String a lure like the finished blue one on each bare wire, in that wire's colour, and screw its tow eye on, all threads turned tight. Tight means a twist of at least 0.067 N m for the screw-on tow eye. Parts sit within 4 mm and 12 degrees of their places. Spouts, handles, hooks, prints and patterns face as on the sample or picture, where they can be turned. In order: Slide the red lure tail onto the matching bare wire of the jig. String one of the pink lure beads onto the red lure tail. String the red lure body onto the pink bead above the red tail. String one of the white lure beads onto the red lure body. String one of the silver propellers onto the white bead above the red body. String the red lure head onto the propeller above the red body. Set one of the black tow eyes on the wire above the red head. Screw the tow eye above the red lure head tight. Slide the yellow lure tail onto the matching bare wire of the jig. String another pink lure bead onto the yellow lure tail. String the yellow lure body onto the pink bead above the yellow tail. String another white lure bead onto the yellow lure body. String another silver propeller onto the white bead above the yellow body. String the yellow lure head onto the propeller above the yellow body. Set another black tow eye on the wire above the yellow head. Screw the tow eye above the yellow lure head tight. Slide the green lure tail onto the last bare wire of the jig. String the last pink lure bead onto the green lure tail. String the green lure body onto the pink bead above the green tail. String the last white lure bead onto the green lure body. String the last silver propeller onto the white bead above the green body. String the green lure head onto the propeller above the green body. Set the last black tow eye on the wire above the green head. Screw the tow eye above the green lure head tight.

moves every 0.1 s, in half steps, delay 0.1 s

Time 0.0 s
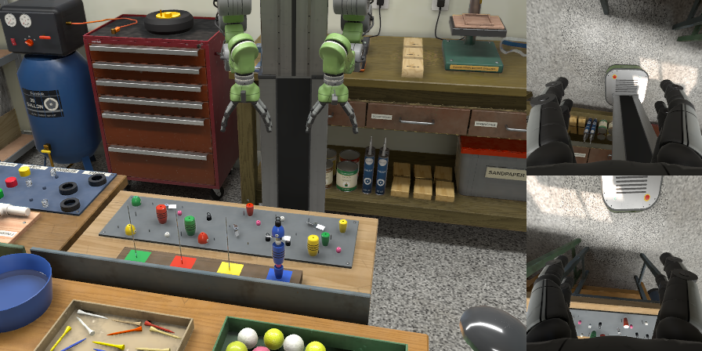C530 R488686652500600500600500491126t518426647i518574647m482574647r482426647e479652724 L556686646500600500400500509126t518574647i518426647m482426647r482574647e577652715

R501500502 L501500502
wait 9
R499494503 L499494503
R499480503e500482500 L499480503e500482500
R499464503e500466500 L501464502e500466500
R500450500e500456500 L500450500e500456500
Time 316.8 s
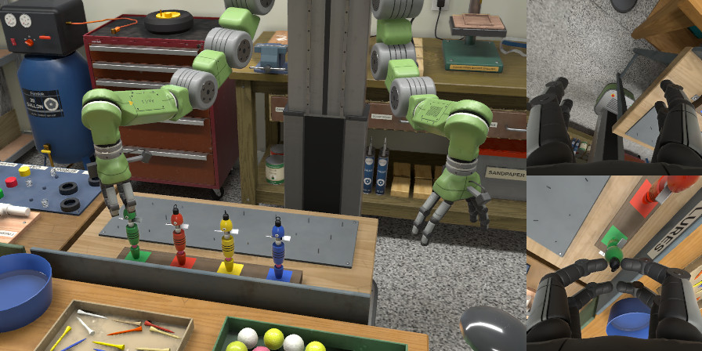C530 R417677517500600500554500416018t519483630i518517630m482512631r482489630e458626582 L603678494501600500405501470126t518574647i518426647m482426647r482574647e595631569

R519498493500376500500i500497500m500502500
R520498498500376500500
R520498502498376501500
R520498506498376501500
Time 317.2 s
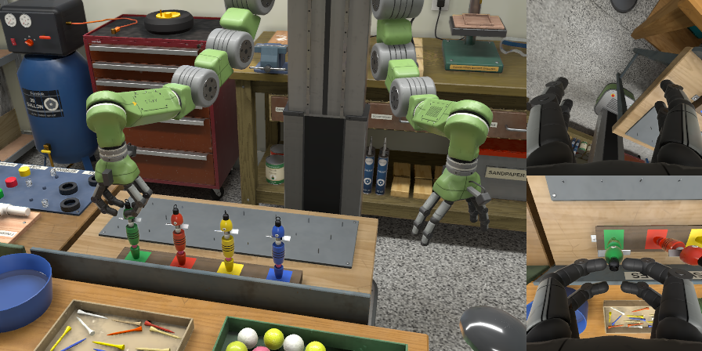C530 R421677515500600500599500489018t519483631i518517630m482516630r482484630e460624581 L603678494501600500405501470126t518574647i518426647m482426647r482574647e595631569

R521498511500376500500
R518498515500376500500
R515498517500376500500
R511498519500376500500
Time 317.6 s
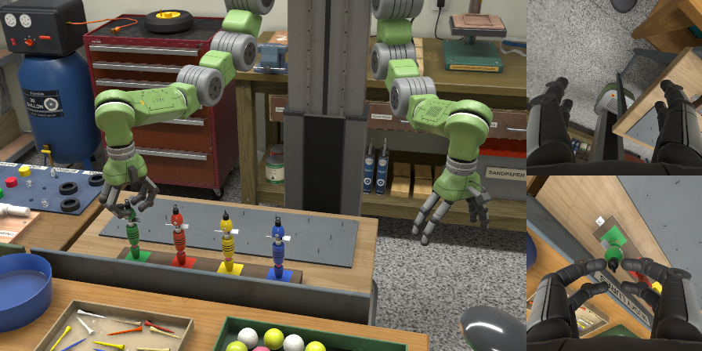C530 R425677516500600500571500570017t519483631i518516630m482516630r482484630e463625583 L603678494501600500405501470126t518574647i518426647m482426647r482574647e595631569

R506498522500376500500
R502498522500376500500
R497498523500376500500
R494498520500376500500
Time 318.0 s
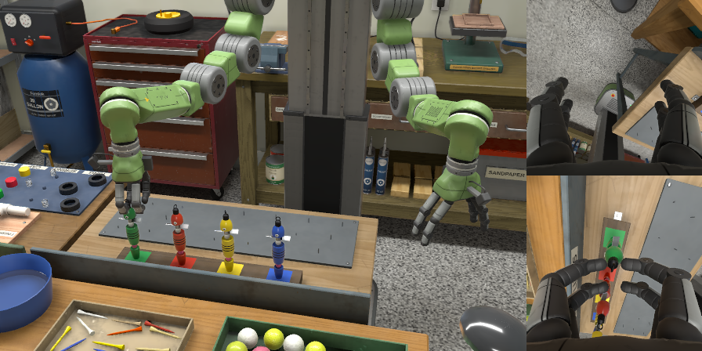C530 R426677520500600500491500600017t519483631i518516630m482516630r482484630e464624587 L603678494501600500405501470126t518574647i518426647m482426647r482574647e595631569

R488500519500376500500
R487498517500384500500
R493498511500424500500
hold
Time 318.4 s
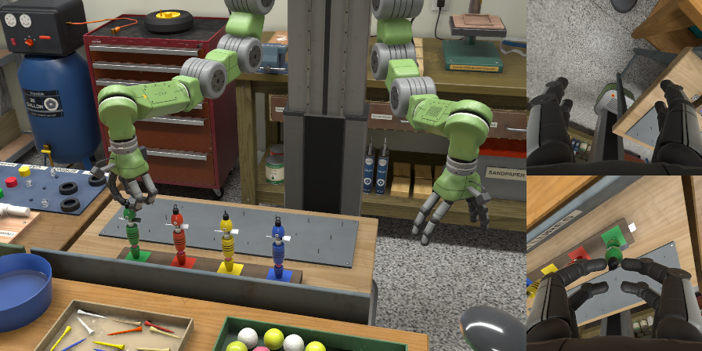C530 R424677524500600500418500557017t519483631i518516630m482516630r482484630e464622589 L603678494501600500405501470126t518574647i518426647m482426647r482574647e595631569

R499500503
hold
R501498502500500500500
hold
Rt500503499i500498500m500498500r500503500
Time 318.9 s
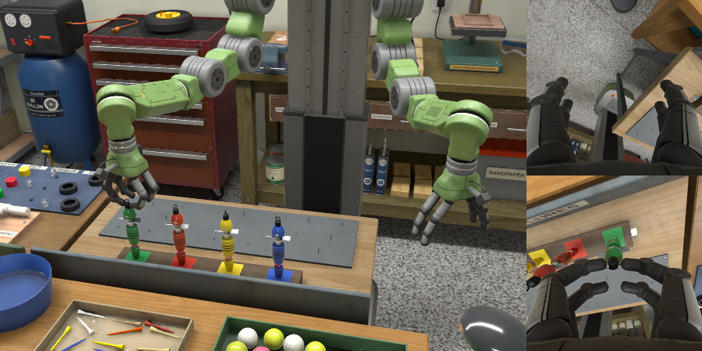C530 R423677524500600500411500546017t519483631i518516630m482516630r482484630e464621590 L603678494501600500405501470126t518574647i518426647m482426647r482574647e595631569

R500500504t500505499i500496500m500495500r500505500
Ri500496500
Rt500504500i500496500m500495500r500505500
R501498502t500498500i500496500m500495500r500505500
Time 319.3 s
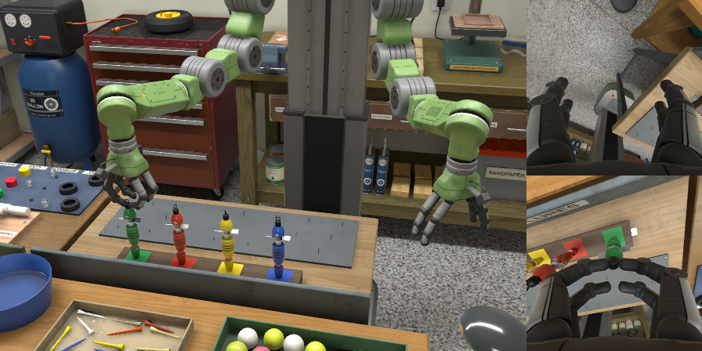C530 R424677524500600500411500546010t519487630i518513630m482512630r482488631e464621590 L603678494501600500405501470126t518574647i518426647m482426647r482574647e595631569

Ri500501500m500495500r500505500
R499498503i500501500m500495500r500505500
Rm500495500r500505500
R501498502500504500500t500506498i500491496m500493496r500507496
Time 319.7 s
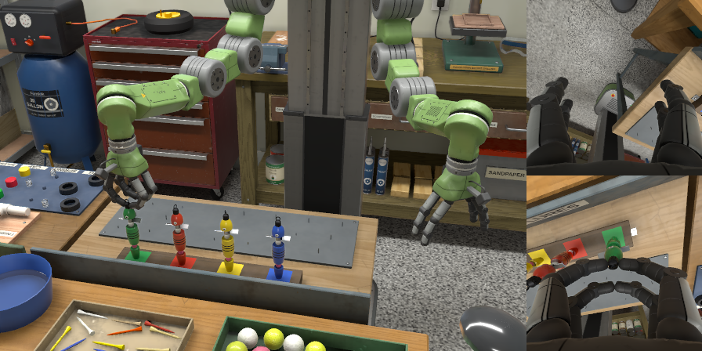C530 R423677524500600500411500546012t519485630i518513631m482507631r482493631e464621590 L603678494501600500405501470126t518574647i518426647m482426647r482574647e595631569

R504498500500522500500t500512494i500482490m500486490r500514489
R508498498500548500500t500516490i500477485m500480483r500520483e503496493 Le500502496
R510498494500578500500t500514491i500479486m500481485r500519485
R513496490500602500500t500515491i500478486m500481486r500519486
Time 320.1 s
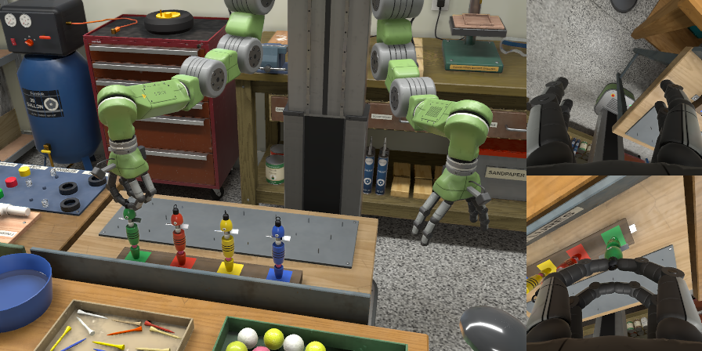C530 R424677523500600500424500565007t519488630i518511630m482505629r482495629e464621589 L603678494501600500405501470126t518574647i518426647m482426647r482574647e595631569

R511496487501614502500m500481487
R507498484500616500500
R502498485498616501500
R498498485498616501500
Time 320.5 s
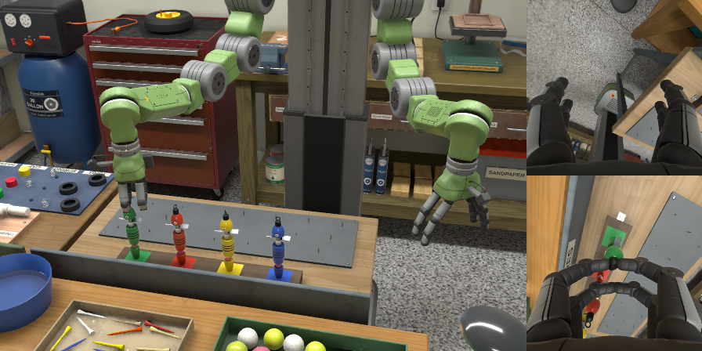C530 R426677520500600500494500600006t519488630i518511630m482505629r482495629e464623587 L603678494501600500405501470126t518574647i518426647m482426647r482574647e595631569

R493498485500616500500
R490498487500616500500
R487498489498616501500
R484498493498616501500e493504492 Le499488498
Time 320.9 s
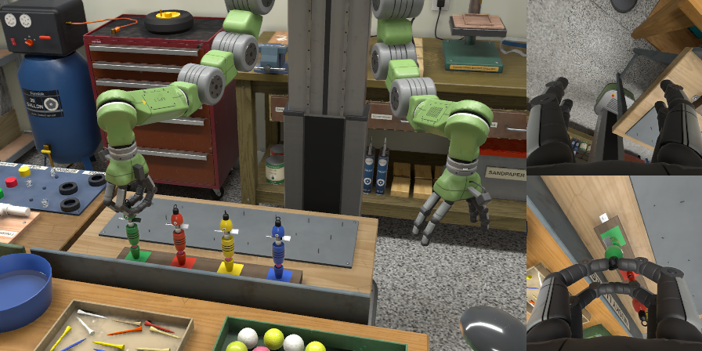C530 R425677516500600501570499572006t519488631i518511630m482505629r482495629e463624583 L603678494501600500405501470126t518574647i518426647m482426647r482574647e595631569

R482498497498616501500
R481498500500614500500
R483498503500598500500
R487496506498580501500
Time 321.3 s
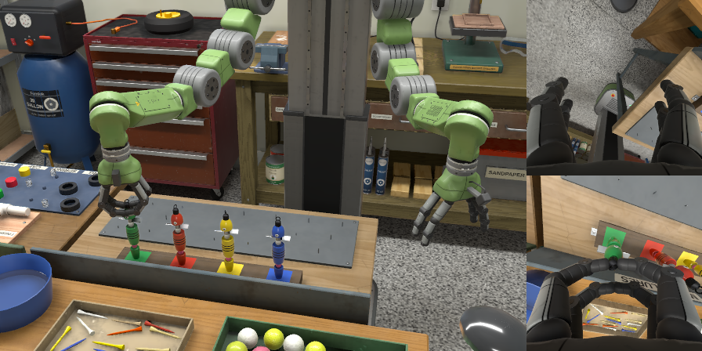C530 R421677515500600501600500499007t519488631i518511630m482505629r482495629e460624581 L603678494501600500405501470126t518574647i518426647m482426647r482574647e595630570

R489496509498570501500
R489498509500568500500
R490498511500566500500
R491498512500566500500
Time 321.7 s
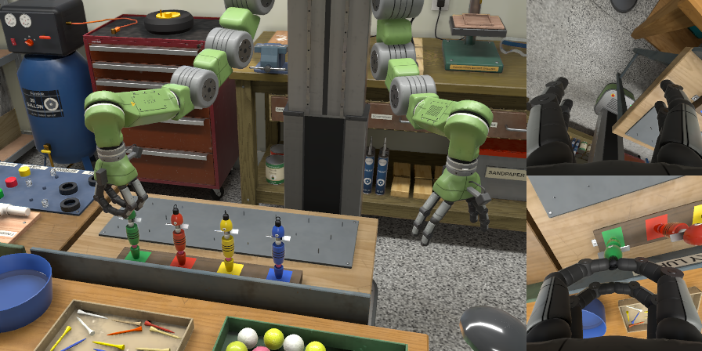C530 R419677515500600500587500450006t519488631i518511630m482505629r482495629e459625581 L603678494501600500405501470126t518574647i518426647m482426647r482574647e595630570

R492498514500568500500
R494496513500568500500
R495496515501568502500
R495496515501568502500
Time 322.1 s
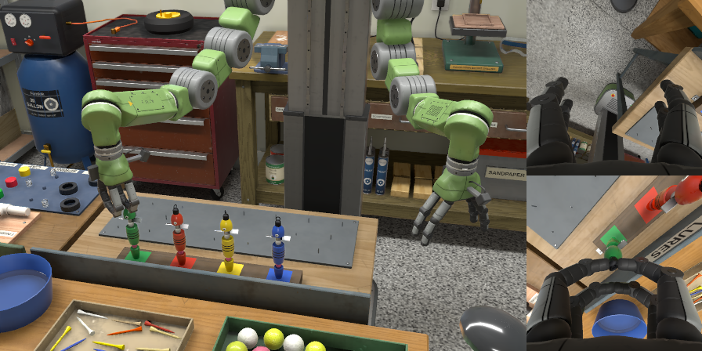C530 R417677517501600500553500415006t519489631i518511631m482505629r482495629e458626582 L603678494501600500405501470126t518574647i518426647m482426647r482574647e595630570

R498498515500568500500
R498498515500566500500
R500498516500568500500
R500498516500564500500
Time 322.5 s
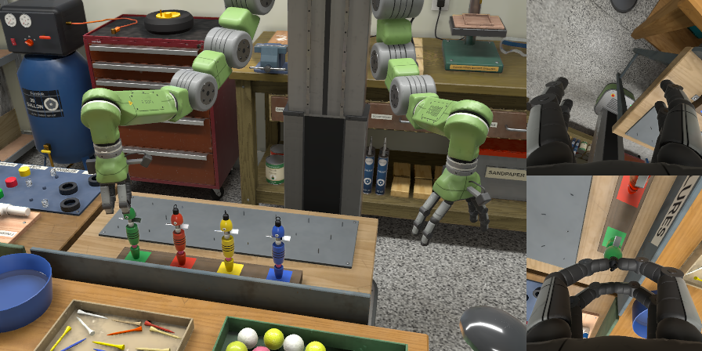C530 R416677519500600500508500400007t519489631i518511631m482505629r482495629e458628583 L603678494501600500405501470126t518574647i518426647m482426647r482574647e595630570

R502498511500542500500
hold
hold
hold
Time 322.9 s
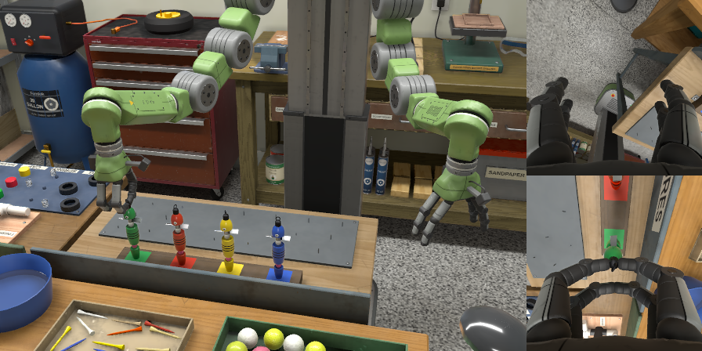C530 R416677520500600500483500401006t519489630i518511631m482505629r482495629e458629584 L603678494501600500405501470126t518574647i518426647m482426647r482574647e595630570

R500498504t500507496i500487493m500490494r500511494
R500500504t500501500i500499500m500499500r500501500
Rt500499500i500501500m500501500r500499500
R502498503t500498500i500502500m500501500r500499500
R502498503t500498499m500501499r500498499
R502494503t500497499i500502499m500502499r500498499
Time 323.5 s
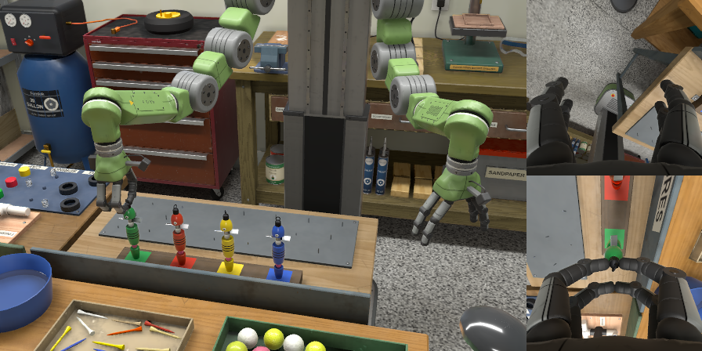C530 R417677520500600500484500401011t519487631i518514632m482507630r482493630e458629584 L603678494501600500405501470126t518574647i518426647m482426647r482574647e595630570

R502480503t500492500i500507499m500510500r500489500
R502462503500498500500t500488502i500514499m500516501r500484501
R507438508500486500500t500485501i500517499m500520501r500480501
R513424513500470500500t500485505i500518506m500521506r500480506
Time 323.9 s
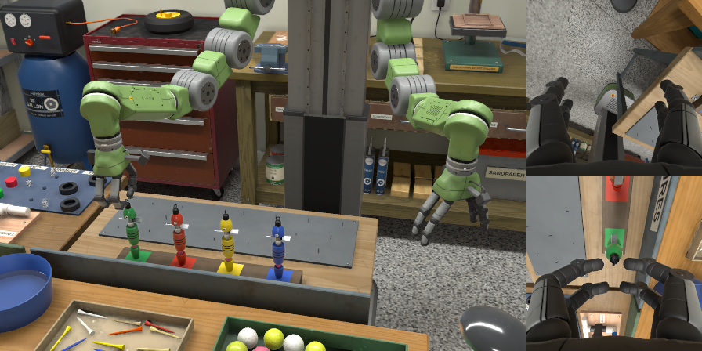C530 R417672521500600500485500401029t519477631i518522631m482518630r482482630e458628584 L603678494501600500405501470126t518574647i518426647m482426647r482574647e595630570

R523428526500462500500t500488507i500513508m500517509r500483508
R534442540500460500500t500492506
R549468557502456499500
R562488568502450499500m500501501
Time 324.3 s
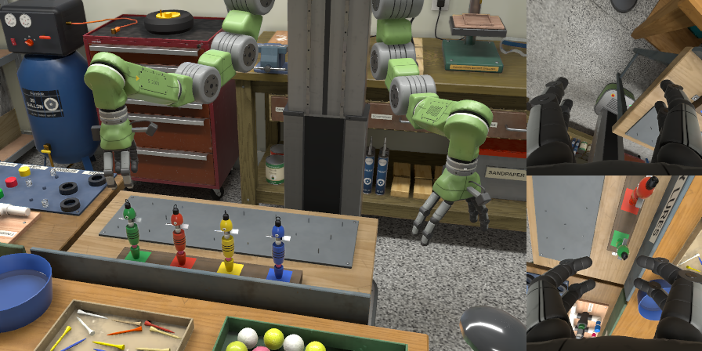C530 R422659526499600499511499401060t519463638i518538638m482537638r482463638e460624586 L603678494501600500405501470126t518574647i518426647m482426647r482574647e595630570

R577506573502446499500
R586514569502446499500
R589520563502448499500
R585524556502450499500
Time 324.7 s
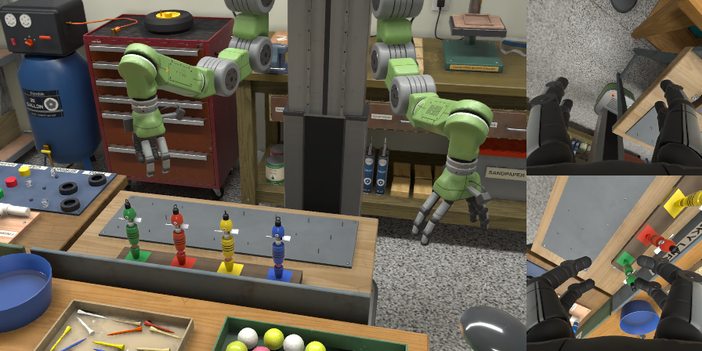C530 R437660540499600499547499412060t519462639i518538639m482538639r482462638e472626601 L603678494501600500405501470126t518574647i518426647m482426647r482574647e595630570

R573526547503454498500
R561526538503462498500
R545524529502474499500
R530520522502484499500
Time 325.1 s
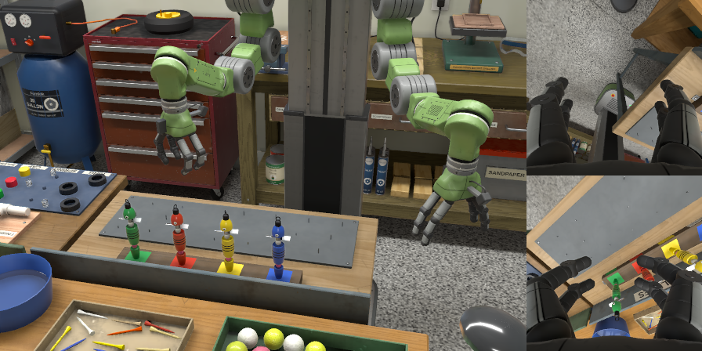C530 R451665549500600499571500429060t519462638i518538639m482538639r482462638e482629613 L603678494501600500405501470126t518574647i518426647m482426647r482574647e595630569

R517512516
R508506509
R503504505
hold
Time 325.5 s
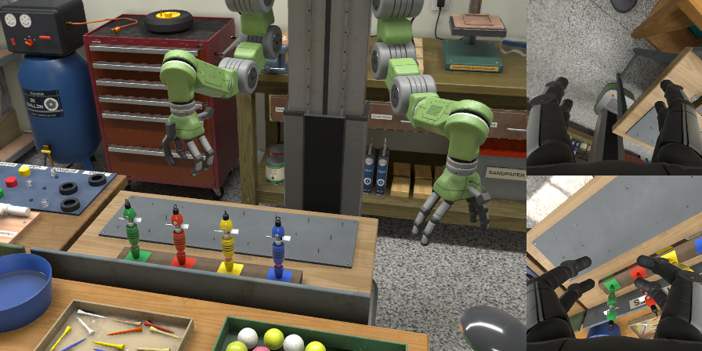C530 R454667551500600500574500433060t519462638i518538639m482538639r482462638e485632617 L603678494501600500405501470126t518574647i518426647m482426647r482574647e595630569

hold
hold
hold
hold
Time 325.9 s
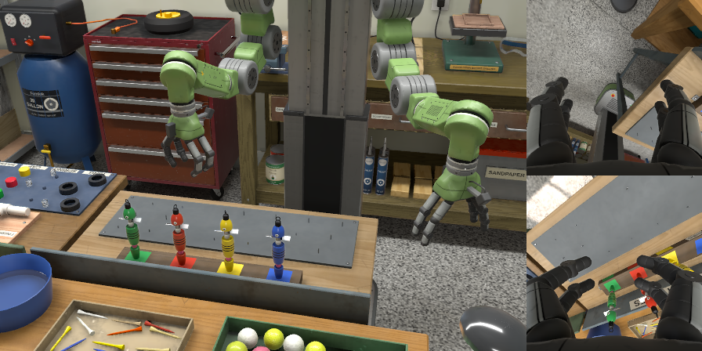C530 R455668551500600500574500433060t519462638i518538639m482538639r482462638e485632617 L603678494501600500405501470126t518574647i518426647m482426647r482574647e595630569

hold
hold
hold
hold
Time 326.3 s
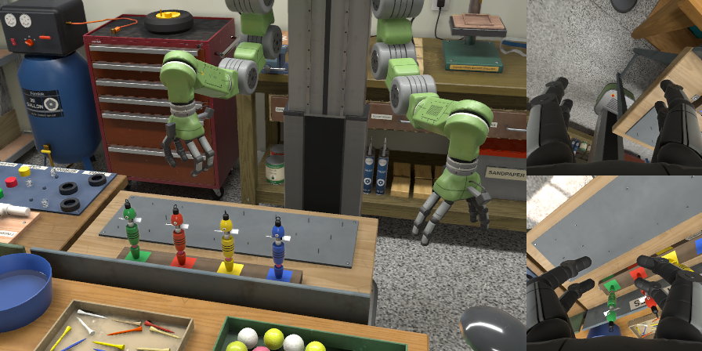C530 R455668551500600500574500433060t519462638i518538639m482538639r482462638e485632617 L603678494501600500405501470126t518574647i518426647m482426647r482574647e595630569

done
